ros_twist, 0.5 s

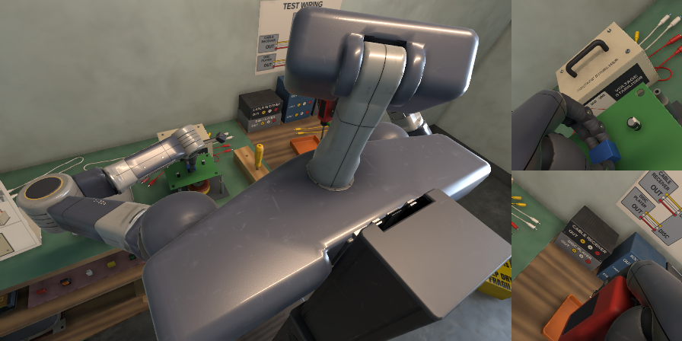R 396 -373 321, 0 0 -100, 100 0 0, 36, tips 15 13 124, 21 64 127, 4 64 126, -12 55 122, -28 56 109. L 496 94 146, 0 0 -100, -100 6 0, 14, tips 15 -29 124, 24 -58 125, 7 -58 125, -10 -42 56, -22 -42 51. Base. Camera -118 230 789, 57 -38 -73, -48 -87 8

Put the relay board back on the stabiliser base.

right_twist: {linear: {x: 0.000, y: -0.001, z: 0.000}, angular: {x: 0.00, y: 0.00, z: 0.00}}
right_gripper: {position: 0.021}
right_thumb: {thumb_x: 0.000, thumb_y: 0.000, thumb_z: 0.000}
right_index: {index_x: 0.000, index_y: 0.000, index_z: 0.000}
right_middle: {middle_x: 0.000, middle_y: 0.000, middle_z: 0.000}
right_ring: {ring_x: 0.000, ring_y: 0.000, ring_z: 0.000}
right_little: {little_x: 0.000, little_y: 0.000, little_z: 0.000}
left_twist: {linear: {x: -0.002, y: -0.029, z: -0.019}, angular: {x: 0.02, y: 0.00, z: -0.03}}
left_gripper: {position: 0.001}
left_thumb: {thumb_x: 0.000, thumb_y: 0.000, thumb_z: 0.000}
left_index: {index_x: 0.000, index_y: 0.000, index_z: 0.000}
left_middle: {middle_x: 0.000, middle_y: 0.000, middle_z: 0.000}
left_ring: {ring_x: -0.001, ring_y: -0.002, ring_z: -0.001}
left_little: {little_x: 0.000, little_y: 0.000, little_z: 0.000}
cmd_vel: {linear: {x: 0.000, y: 0.000}, angular: {z: 0.000}}
